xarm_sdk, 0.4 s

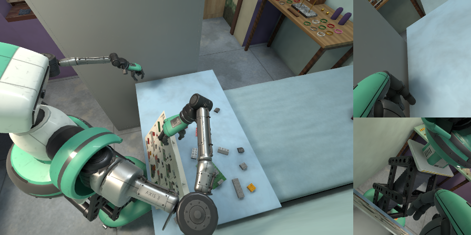R 270 -308 1053, -3 3 -100, -75 66 4, 44, tips 15 17 124, 23 76 125, 7 77 126, -10 40 65, -21 39 59. L 606 200 868, 0 0 -100, -88 47 0, 14, tips 15 -27 124, 15 -67 125, 7 -43 74, -10 -40 66, -21 -39 60. Base. Camera 39 -489 1697, 44 30 -85, 53 -85 -3
right.set_servo_cartesian([269.6, -308.0, 1052.7, 177.6, -0.1, -131.0])
right.set_gripper_position(393)
right.move_thumb(15.0, 17.2, 124.3)
right.move_index(23.5, 76.5, 125.2)
right.move_middle(6.8, 76.7, 125.7)
right.move_ring(-10.1, 39.8, 65.5)
right.move_little(-21.4, 39.0, 59.2)
left.set_servo_cartesian([606.0, 200.2, 868.0, 179.8, 0.1, -118.1])
left.set_gripper_position(121)
left.move_thumb(15.0, -26.6, 124.3)
left.move_index(15.1, -67.1, 125.1)
left.move_middle(6.5, -43.5, 73.7)
left.move_ring(-9.7, -40.3, 66.1)
left.move_little(-21.0, -38.9, 59.5)
base.move(0.0, 0.0, 0.0)

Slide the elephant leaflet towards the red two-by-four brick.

right.set_servo_cartesian([270.5, -308.2, 1018.4, 168.4, 0.1, -134.5])
right.set_gripper_position(394)
right.move_thumb(15.2, 16.9, 124.7)
right.move_index(23.5, 76.8, 125.3)
right.move_middle(6.8, 76.6, 125.7)
right.move_ring(-10.2, 39.9, 65.6)
right.move_little(-21.1, 39.1, 59.2)
left.set_servo_cartesian([606.2, 199.9, 867.9, 179.8, 0.1, -118.1])
left.set_gripper_position(120)
left.move_thumb(15.1, -26.5, 124.3)
left.move_index(15.0, -67.3, 125.1)
left.move_middle(6.5, -43.6, 73.9)
left.move_ring(-9.8, -40.6, 65.4)
left.move_little(-21.2, -39.3, 59.2)
